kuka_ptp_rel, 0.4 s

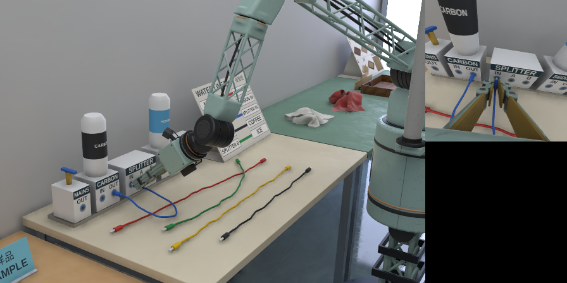R joints -61 57 104 77 -43 -25, 668 673 71, 78 1 -63, 2 -100 1, 12. Torso joints 165. Camera -370 1886 748, 51 -80 -32, -84 -55 2

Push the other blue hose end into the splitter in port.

PTP_REL {A1 0.57, A2 0.19, A3 -0.72, A4 -0.02, A5 0.32, A6 -0.70}
GRIP(0.0)
